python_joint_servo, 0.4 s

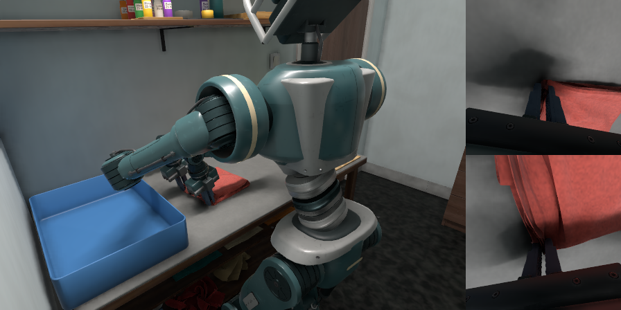R joints 60 -15 -93 70 58 -100 78, 346 112 19, 4 -26 -97, 14 -95 26, 8. L joints 55 36 -72 85 -109 72 53, 497 140 20, 5 -26 -97, 15 -95 26, 9. Torso joints 410. Base. Camera -423 524 570, 76 -52 -40, -57 -82 -4
right.servo_j([1.043, -0.256, -1.620, 1.219, 1.010, -1.740, 1.358])
right.gripper.move(0.008)
left.servo_j([0.958, 0.624, -1.248, 1.483, -1.897, 1.255, 0.929])
left.gripper.move(0.009)
torso.move(0.410)
base.move(0.000, 0.000, 0.000)

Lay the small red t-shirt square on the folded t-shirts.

right.servo_j([1.042, -0.250, -1.620, 1.220, 1.013, -1.741, 1.355])
left.servo_j([0.960, 0.617, -1.251, 1.481, -1.902, 1.256, 0.935])
left.gripper.move(0.005)
